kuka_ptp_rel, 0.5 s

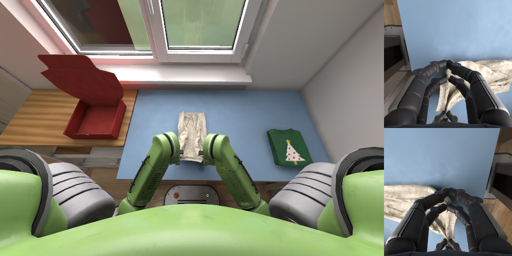R joints -35 -50 53 112 123 136 -18, 292 -80 81, 16 0 -99, -99 0 -16, 0, tips 18 -3 147, 18 6 148, -18 5 147, -18 -10 147. L joints -33 -39 37 121 116 146 -28, 295 84 81, 16 0 -99, 99 0 16, 0, tips 18 2 147, 18 -7 148, -18 -8 147, -18 8 148. Torso joints 683. Base. Head 0 62. Camera 95 0 751, 47 0 -88, 0 -100 0

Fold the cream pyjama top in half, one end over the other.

R: PTP_REL {A1 6.05, A2 0.98, A3 13.79, A4 -12.07, A5 -5.82, A6 11.50, A7 -13.95}
L: PTP_REL {A1 5.91, A2 -2.37, A3 18.95, A4 -15.00, A5 -8.62, A6 12.97, A7 -16.15}
